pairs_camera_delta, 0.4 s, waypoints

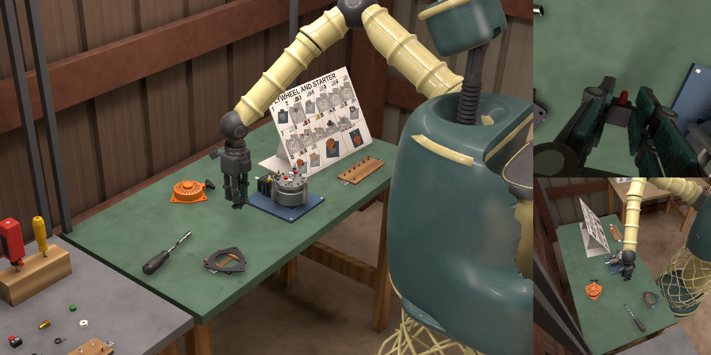R -92 50 2246, 0 86 51, 62 -40 67, 25. Base. Camera 1279, 0 -86 -50

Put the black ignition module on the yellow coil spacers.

position x=+56 y=-110 z=+67 rotation rx=-0.1 ry=+0.4 rz=+0.1 grip=-25 | base forward=+0 left=+0 turn_left=+0.0
